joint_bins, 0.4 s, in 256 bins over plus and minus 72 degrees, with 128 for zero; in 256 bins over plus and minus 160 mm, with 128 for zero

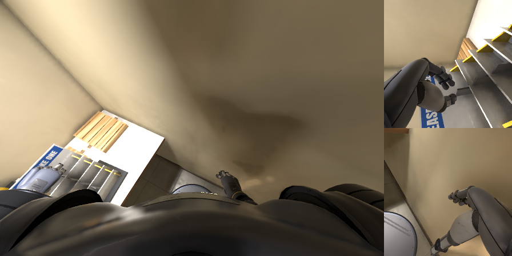R joints -57 12 -15 132 -12 -39 21, 174 -142 899, -6 11 -99, 100 8 -5, 96, tips 15 -12 123, 21 106 124, 4 106 125, -13 107 122, -28 104 102. L joints -36 -1 68 129 69 -63 -96, 214 537 1057, 34 61 -72, -89 45 -4, 14, tips 15 -32 124, 24 -61 125, 7 -62 125, -10 -41 63, -22 -40 56. Torso joints 890. Base. Camera 117 -1 1584, 50 -1 -87, -2 -100 0

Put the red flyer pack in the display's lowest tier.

127 128 128 128 127 129 128 255 128 128 128 128 128 128 128 128 128 128 128 128 128 128 128 128 128 129 128 129 128 127 38 128 128 128 128 128 128 128 128 128 128 128 129 128 128 129 128 124 128 130
